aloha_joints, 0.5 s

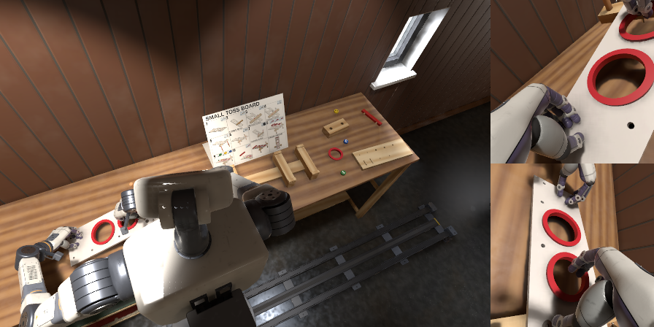R joints 49 -4 -87 76 32 -68 23, 440 164 130, 2 -29 -96, 52 82 -24, 68, tips 15 5 124, 24 88 125, 6 89 125, -10 40 66, -21 40 59. L joints 7 42 -12 58 101 -52 -70, 478 411 39, 0 -29 -96, -86 49 -15, 14, tips 15 -32 124, 21 -61 125, 4 -61 125, -12 -62 121, -27 -64 109. Torso joints 901. Base. Camera -193 29 1362, 47 -27 -84, -42 -91 6
[0.125, 0.725, -0.207, 1.010, 1.763, -0.908, -1.215, 0.14, 0.015, -0.032, 0.124, 0.021, -0.061, 0.125, 0.004, -0.061, 0.125, -0.012, -0.062, 0.121, -0.027, -0.064, 0.109, 0.860, -0.068, -1.517, 1.324, 0.553, -1.184, 0.395, 0.71, 0.015, 0.005, 0.124, 0.024, 0.088, 0.125, 0.006, 0.089, 0.125, -0.010, 0.040, 0.066, -0.021, 0.040, 0.059, 0.901, 0.000, 0.000, 0.000]

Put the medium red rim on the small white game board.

[0.128, 0.718, -0.208, 0.998, 1.764, -0.909, -1.226, 0.17, 0.013, -0.031, 0.125, 0.020, -0.062, 0.126, 0.004, -0.061, 0.125, -0.012, -0.062, 0.121, -0.027, -0.064, 0.109, 0.870, -0.138, -1.505, 1.201, 0.581, -1.154, 0.350, 0.71, 0.015, 0.005, 0.124, 0.024, 0.088, 0.125, 0.006, 0.089, 0.125, -0.010, 0.040, 0.066, -0.021, 0.040, 0.059, 0.901, 0.000, 0.000, 0.000]
